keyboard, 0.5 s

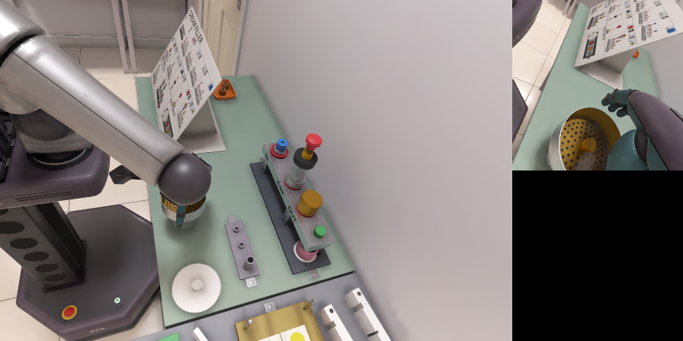R -60 551 374, 0 100 0, -5 0 100, 96, tips 15 -27 115, 21 115 119, 4 114 120, -12 113 118, -28 110 98. Base. Camera 1476, 15 75 64, 98 -19 0

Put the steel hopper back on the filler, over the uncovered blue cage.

> f1 x2 thumb 0 18 7 index 0 2 0 middle 0 -6 0 ring 0 -7 0 little 1 -6 3
